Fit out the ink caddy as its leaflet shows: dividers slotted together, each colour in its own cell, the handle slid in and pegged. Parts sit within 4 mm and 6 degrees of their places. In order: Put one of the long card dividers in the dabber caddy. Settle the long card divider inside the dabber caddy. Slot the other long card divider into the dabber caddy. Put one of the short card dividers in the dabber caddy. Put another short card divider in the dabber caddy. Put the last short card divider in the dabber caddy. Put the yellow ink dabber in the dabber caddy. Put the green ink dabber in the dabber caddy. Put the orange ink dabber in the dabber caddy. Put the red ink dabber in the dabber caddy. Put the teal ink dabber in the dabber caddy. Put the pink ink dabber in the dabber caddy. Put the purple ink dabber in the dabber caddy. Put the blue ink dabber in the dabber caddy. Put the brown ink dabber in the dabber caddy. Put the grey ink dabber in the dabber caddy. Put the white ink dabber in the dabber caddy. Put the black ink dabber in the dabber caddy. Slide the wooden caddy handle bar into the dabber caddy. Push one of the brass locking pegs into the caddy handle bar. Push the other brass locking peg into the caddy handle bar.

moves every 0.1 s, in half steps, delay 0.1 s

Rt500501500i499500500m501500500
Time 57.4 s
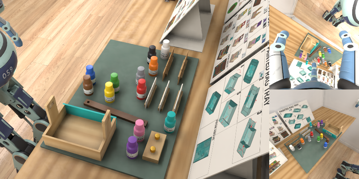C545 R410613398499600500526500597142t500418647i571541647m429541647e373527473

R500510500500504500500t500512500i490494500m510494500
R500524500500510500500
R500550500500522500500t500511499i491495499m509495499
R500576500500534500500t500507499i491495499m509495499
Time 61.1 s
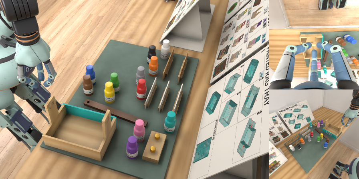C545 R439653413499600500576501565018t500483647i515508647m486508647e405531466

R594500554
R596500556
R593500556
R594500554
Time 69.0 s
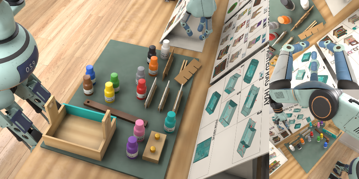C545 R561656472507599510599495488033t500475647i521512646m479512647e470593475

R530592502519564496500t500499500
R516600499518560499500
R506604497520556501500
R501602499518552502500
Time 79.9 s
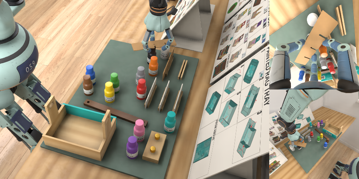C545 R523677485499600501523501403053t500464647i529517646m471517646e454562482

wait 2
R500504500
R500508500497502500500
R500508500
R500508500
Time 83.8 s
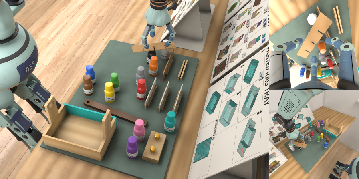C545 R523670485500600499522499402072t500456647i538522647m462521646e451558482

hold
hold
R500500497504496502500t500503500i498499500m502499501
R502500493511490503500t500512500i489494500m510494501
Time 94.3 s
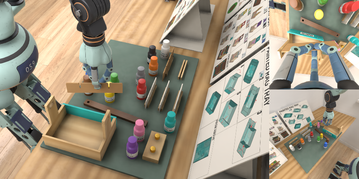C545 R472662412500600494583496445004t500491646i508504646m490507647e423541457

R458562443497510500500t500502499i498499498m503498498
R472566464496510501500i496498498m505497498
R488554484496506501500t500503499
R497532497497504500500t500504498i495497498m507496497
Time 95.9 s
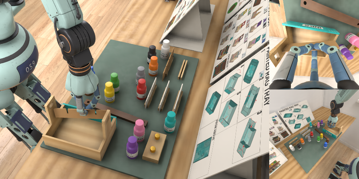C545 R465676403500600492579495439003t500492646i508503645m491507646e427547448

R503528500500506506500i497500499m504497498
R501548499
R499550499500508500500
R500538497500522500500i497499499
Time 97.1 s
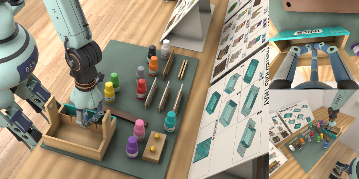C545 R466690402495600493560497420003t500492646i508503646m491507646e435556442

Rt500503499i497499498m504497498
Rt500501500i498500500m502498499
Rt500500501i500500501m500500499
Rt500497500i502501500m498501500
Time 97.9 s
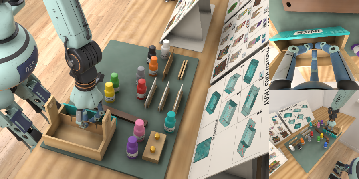C545 R466690402495600493560497420014t500485647i512506646m486509646e435556442

hold
R500492500t500499500i501501500
R500478500
R508458509500512500500
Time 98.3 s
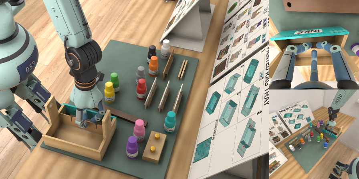C545 R466687402495600493560497420017t500484647i514508647m485509647e434554443

R522440523500528497500
R540442542500538497500
R555460561501544499500
R567480572503542497500
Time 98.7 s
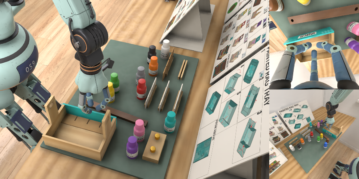C545 R473676411495600494537496407017t500483647i514508646m485509647e432549451

R570492575503540497500
R570498575501538499500
R570500575501536499500
R571500576500536497500
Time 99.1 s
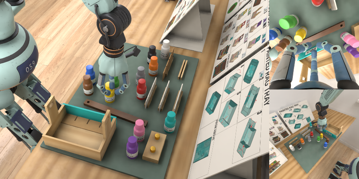C545 R489675428494600496509496400017t500483647i514508646m485509647e438551458

R568500576502536496500
R568500576503536497500
R568502576501536499500
R570500575501536499500
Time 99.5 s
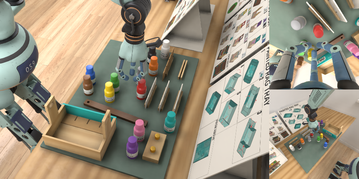C545 R502675442495600497485496401017t500483647i514508646m485509647e444554463

R570500575501536499500
R568500576501536499500
R570500577501536499500
R570502575501536499500
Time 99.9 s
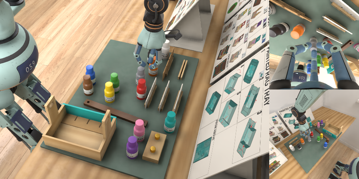C545 R519675461494600499456496410017t500483647i514508646m485509647e453562472

R568504573501538499500
R565508573501538499500
R564516572501540499500
R551524554501534499500
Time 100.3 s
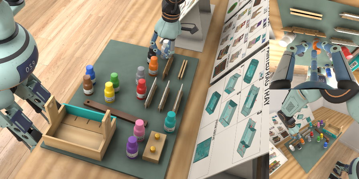C545 R534677477494600501432496427017t500483647i514508646m485509647e462573479

R527530529501520499500
R508524509501510499500
R501512501
hold
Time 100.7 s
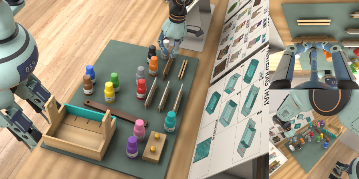C545 R538682480495600502424497435017t500483647i514508646m485509647e465578480

hold
hold
hold
R500512500
R501524499
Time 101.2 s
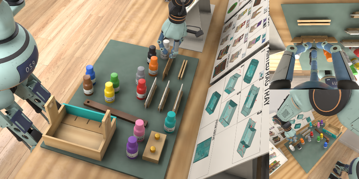C545 R538683480495600502424497435017t500483647i514508646m485509647e465579480

R501536499500498500500
R501540499
R501536499
R501526499
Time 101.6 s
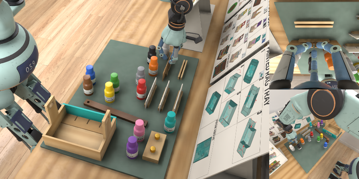C545 R538691480495600502425497434017t500483647i514508646m485509647e467583480

R499514499
hold
R500500500
Rt500505500i496498500m504497500
hold
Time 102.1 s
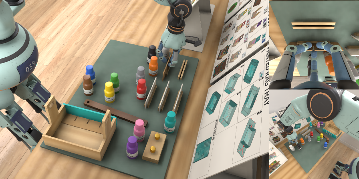C545 R538692480495600502425497434017t500483647i514508646m485509647e467584480

Rt500505500i496498500m504497500
Rt500501500i499500500m501500500
Rt500504498i495497497m505497497
Rt500506497i493496496m508496496
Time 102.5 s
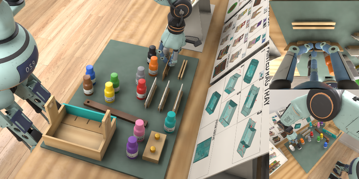C545 R538693480495600502425497434009t500488647i511506647m489506647e467584480

hold
Ri495498498
hold
Ri497500499
Rm506496497
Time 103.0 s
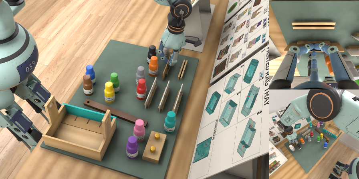C545 R538693480495600502425497434003t500491645i508504645m491506646e467584480

R500498500
R500492500
R500486500
R500482500
R500480500i496500499m505495497
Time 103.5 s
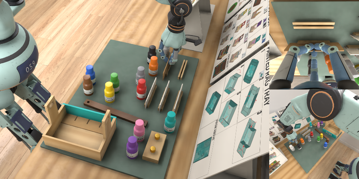C545 R538690480495600502425498434003t500491645i508504645m491506646e467583480

R500470500
R500454500
R500430500
R500408500
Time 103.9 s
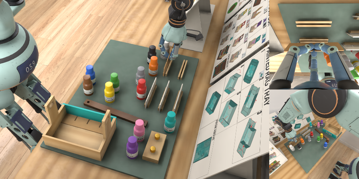C545 R538682480495600502425498434003t500491645i507504645m491505646e464577480

R496398496500498500500
R489398491500494500500
R477404475500488500500i496501499m506495496
R463418458500482500500
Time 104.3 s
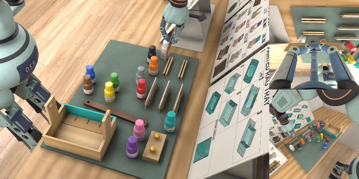C545 R537660479496600502427498432003t500491645i507504645m491505646e457565479

R448438439500476500500
R437462430500470500500
R433482423500466500500i496498497m506497497
R432494421500466500500
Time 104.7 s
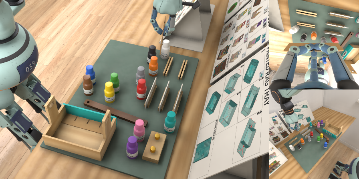C545 R525649465497600501442499419003t500491645i507504645m491505646e445553473

R431498420500466500500
R429500421500466500500
R429500421500466500500
R429500421500466500500
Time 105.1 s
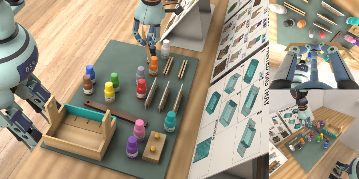C545 R509649448497600501465500406002t500491645i507503645m491505646e435546467

R432500421499466499500i496500499
R432500421499466499500
R429498421500464500500
R429498421500464500500
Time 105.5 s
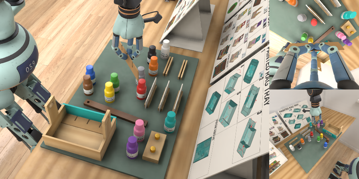C545 R494648431499600501490501400003t500491645i508503645m491505646e427541463

R429500421497466500500
R431500420497466500500
R431502420499464499500
R429506421500466500500
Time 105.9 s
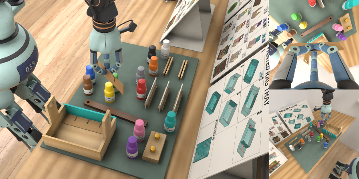C545 R478648414499600501517501401003t500491645i508503645m491505646e421539458

R430516423499466501500
R436532428497468500500
R447558440497474500500
R460578455497480500500
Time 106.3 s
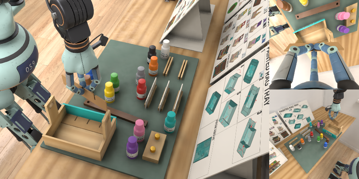C545 R464654397500600501540500408003t500491645i508503645m491505646e419541450

R477592472499488501500
R491592487499494501500m505495497
R496572496
R500546500
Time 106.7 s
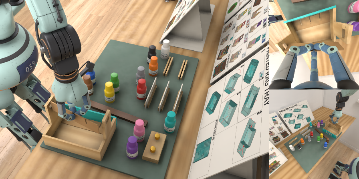C545 R459673392500600500548501412003t500491645i507503645m491505646e425549441

R501522501
R500506500
hold
hold
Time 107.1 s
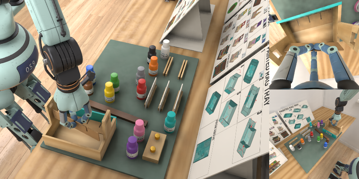C545 R459677392500600500547500412002t500491645i507503645m490505646e426550440

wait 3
R501508501496502501500
R503518503490502504500
R503536503493502504500
R501550501496500501500
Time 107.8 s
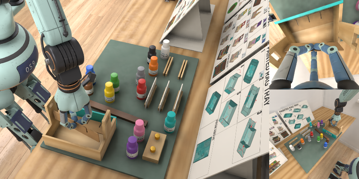C545 R459680392498600496547497412002t500491645i507503645m490505646e428552440

R500548500499490501500
R499534501500478500500
R499522501499468499500i496501498
R499514501500468500500
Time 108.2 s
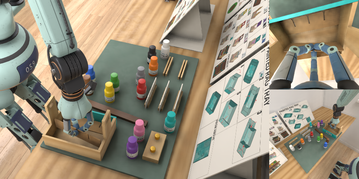C545 R459689392498600495556497417002t500491645i507503645m490505646e431556437

R499510501500480500500
R500508500500492500500i496498498m506497497
R500506500
hold
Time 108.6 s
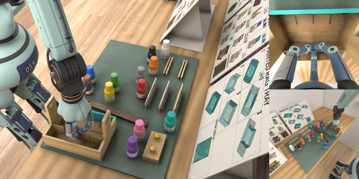C545 R459691392499600494566497425002t500491645i507503645m491505646e431557436

hold
R500496500
R500492500500504500500
R500488500500518500500
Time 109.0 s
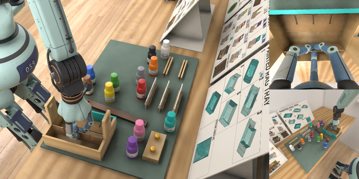C545 R459691392499600494566497425002t500491645i507503645m491505646e431557436

R501484499500530500500
R503478500500532500500
R503468500500526500500i495500498
R500452500500514500500
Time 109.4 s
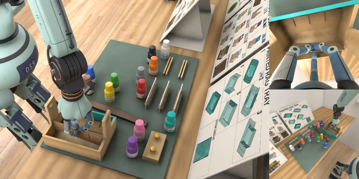C545 R460687392498600495550496413002t500491645i507503645m491505646e430554438

R500434500500506500500m505496497
R500416500503510500500
R501404501503520500500
R508400509501526499500
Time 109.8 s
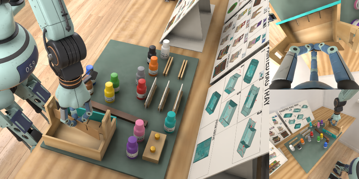C545 R460671392498600495541497409002t500491645i507503645m490505646e423546445

R519408520503526500500
R541442547503526500500
R563478567503526500500
R571496576504526499500
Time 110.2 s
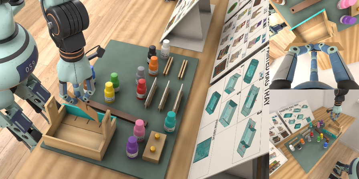C545 R466655400497600497522497403002t500491645i507503645m490505646e421541454

R572500577504526499500
R571500579504524499500
R571502579504524499500
R572502580503524500500
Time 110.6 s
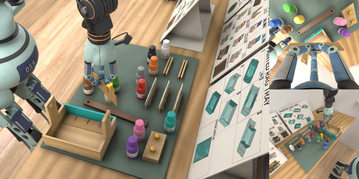C545 R482655417497600499503499400002t500491645i507503645m490505646e427542459

R571500579503524500500
R571500579504524499500
R570500577504524499500
R572500580504524499500
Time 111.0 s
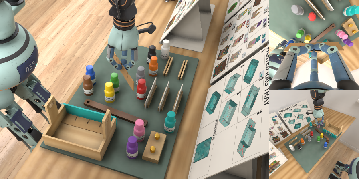C545 R497655434497600501485501401002t500491645i507503645m490505646e434546464

R572500580503524500500
R571500579503524500500
R572500580503526500500
R571502579503524500500
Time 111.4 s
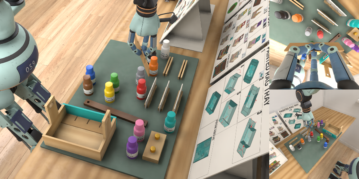C545 R513655452497600503467502406002t500491645i507503645m490505646e443552469

R570502577504524499500
R570500577504524499500
R568504576503524500500
R563522570503526500500
